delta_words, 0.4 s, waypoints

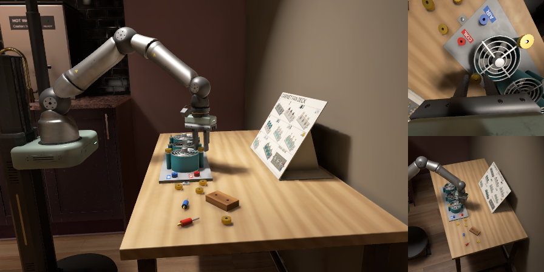R -17 283 1024, 0 100 0, -86 0 52, 33. Camera 374, 0 23 97, 100 2 0

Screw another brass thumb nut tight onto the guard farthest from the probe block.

R up 21 near 6 ccw 3
